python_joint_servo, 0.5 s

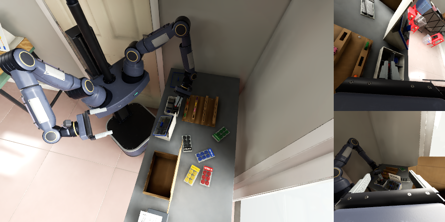R joints 38 4 3 117 62 83 56, 385 -220 393, 39 91 -16, 90 -41 -12, 110. L joints 33 47 -1 106 42 44 66, 412 226 55, 14 -73 -67, -72 -53 44, 7. Torso joints 574. Base. Camera 869 -263 1131, -38 32 -87, 70 71 -4
right.servo_j([0.670, 0.074, 0.044, 2.046, 1.075, 1.453, 0.972])
right.gripper.move(0.110)
left.servo_j([0.582, 0.821, -0.018, 1.858, 0.736, 0.771, 1.144])
left.gripper.move(0.007)
torso.move(0.574)
base.move(0.000, 0.000, 0.000)

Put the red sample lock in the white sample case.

left.servo_j([0.613, 0.891, -0.006, 1.844, 0.754, 0.732, 1.087])
left.gripper.move(0.011)
